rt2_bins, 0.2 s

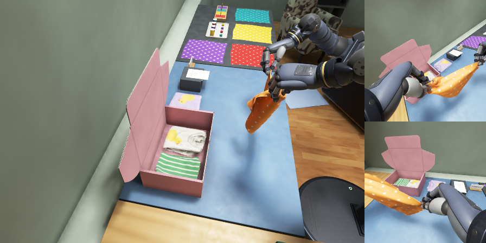R 623 -148 1067, 5 63 -77, 100 -6 1, 0, tips 14 48 124, 22 55 127, 1 51 126, -13 47 122, -27 49 110. L 638 101 1172, 8 -31 -95, -95 27 -17, 0, tips 16 -37 125, 22 -52 126, 6 -52 127, -13 -47 121, -27 -49 109. Base. Camera 812 648 1588, 14 -66 -73, -98 -19 -1

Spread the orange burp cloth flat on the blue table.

0 127 120 137 106 128 136 255 128 128 128 128 128 128 128 128 128 128 128 128 128 128 128 124 128 116 126 134 133 255 128 128 128 128 128 128 128 128 128 128 128 128 128 128 128 128 128 128
